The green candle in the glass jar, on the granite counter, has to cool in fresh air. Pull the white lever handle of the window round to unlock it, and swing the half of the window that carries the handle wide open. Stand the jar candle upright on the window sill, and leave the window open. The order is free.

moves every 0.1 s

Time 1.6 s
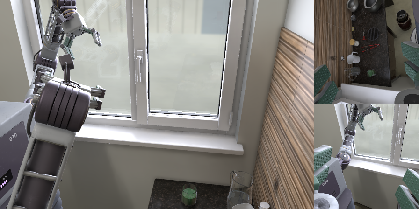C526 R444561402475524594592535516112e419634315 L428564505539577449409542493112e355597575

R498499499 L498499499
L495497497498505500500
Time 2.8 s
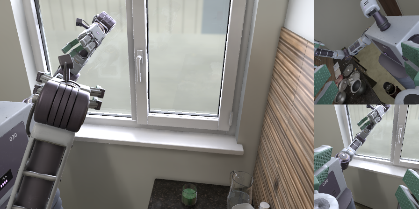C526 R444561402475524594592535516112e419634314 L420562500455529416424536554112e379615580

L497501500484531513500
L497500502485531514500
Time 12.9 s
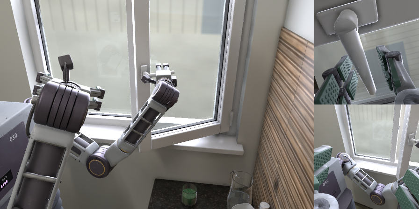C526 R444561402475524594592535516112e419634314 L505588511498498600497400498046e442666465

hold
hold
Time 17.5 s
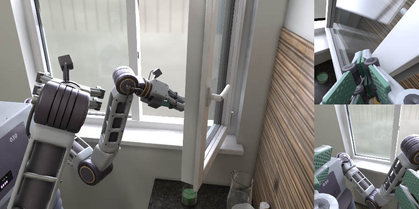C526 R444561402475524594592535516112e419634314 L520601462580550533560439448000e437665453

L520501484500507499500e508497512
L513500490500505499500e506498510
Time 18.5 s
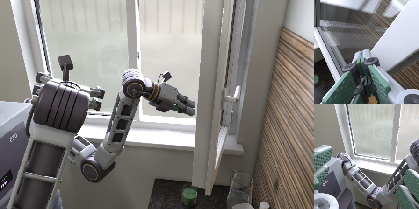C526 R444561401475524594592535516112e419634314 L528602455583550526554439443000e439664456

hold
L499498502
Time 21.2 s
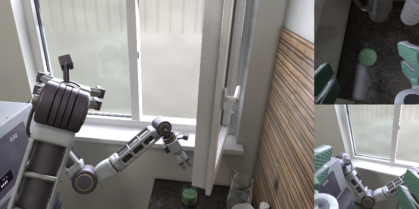C526 R444561402475524594592535516112e419634314 L531699508547588508524496403105e419694471

L499549504502503502503e488510506
L499546503501502502500e490508506
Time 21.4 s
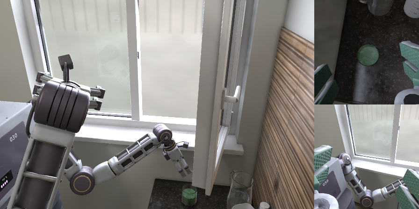C526 R444561402475524594592535516112e419634314 L531713509545589508521499402111e416697472

L499540502501502502500
L499530502
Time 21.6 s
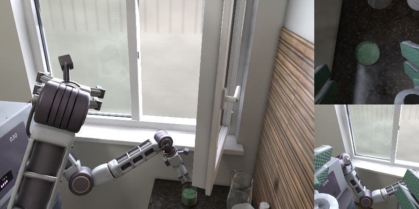C526 R444561402475524594592535516112e419634314 L531722510544590508520499402111e414698473

L498522502501501501500
L499510501
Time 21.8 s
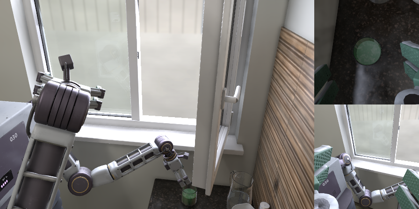C526 R444561402475524594592535516112e419634314 L531726510543590508519500402110e413699473

L499502500
hold
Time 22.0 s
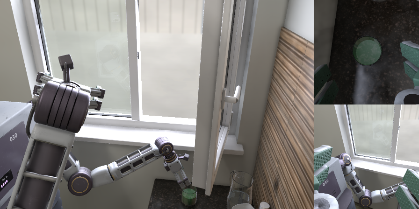C526 R444561402475524594592535516112e419634314 L531728510543590509519501402111e413699473

hold
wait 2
L498498499
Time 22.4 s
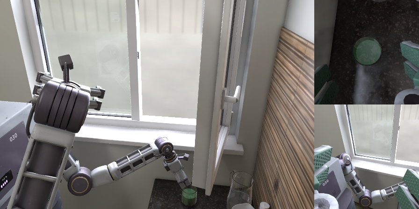C526 R444561402475524594592535516112e419634314 L531728510543590509519501402110e413699473

hold
hold
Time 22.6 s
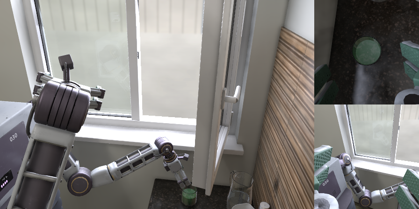C526 R444561402475524594592535516112e419634314 L531728510543590509519501402111e413699473

L499499499
hold
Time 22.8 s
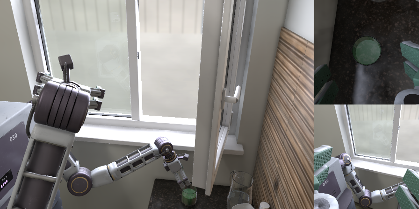C526 R444561402475524594592535516112e419634314 L531728510543590509519501402110e413699473

hold
L503509502
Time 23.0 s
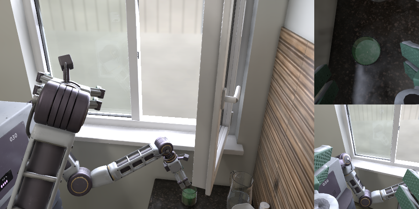C526 R444561402475524594592535516112e419634314 L531728509543590509519501402111e413699473

L507520503499500501500
L510531503499500502500e513493502
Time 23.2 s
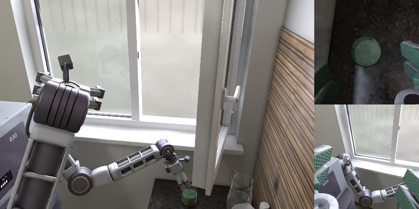C526 R444561402475524594592535516112e419634314 L532732510542590508519500402110e414699474

L513535503499500503500e516490501
L512536502e517490503
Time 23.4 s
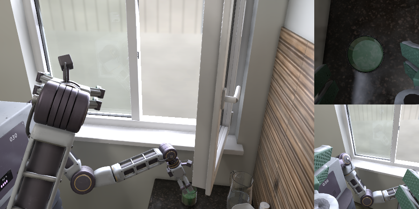C526 R444561402475524594592535516112e419634314 L534738510540591508519500402110e417697474

L512533503500500502496e518488503
L509528502e517488503
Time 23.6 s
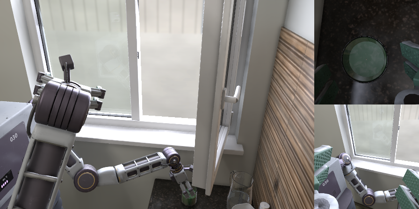C526 R445561402475524594592535516112e419634314 L537746511539592507519500402110e420695474

L508523501500500501496e515489504
L506517502e513491505
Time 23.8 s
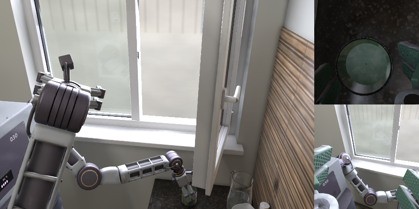C526 R444561402475524594592535516112e419634314 L540753511537593507519500402104e423693475

L504512501500500500500e512492504
L501506500e508494502
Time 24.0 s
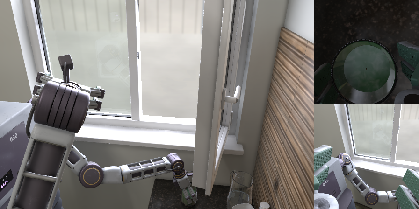C526 R444561402475524594592535516112e419634314 L541757512537593507519500402104e425691475

L500500499
hold
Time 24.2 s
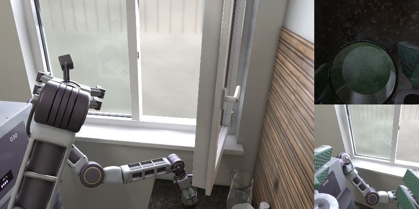C526 R444561402475524594592535516112e419634314 L541757512537593507519500402104e425691475

L499498501500500500466
hold
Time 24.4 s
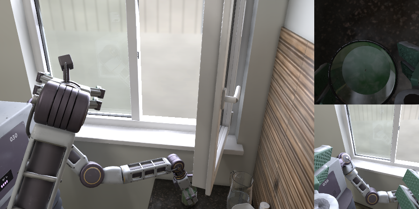C526 R444561402475524594592535516112e419634314 L541757512537593507519500402102e425691475

hold
hold
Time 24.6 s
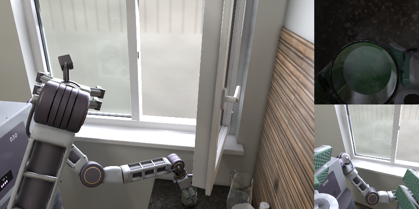C526 R444561402475524594592535516112e419634314 L541757512537593507519500402080e425691475

hold
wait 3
L498489499
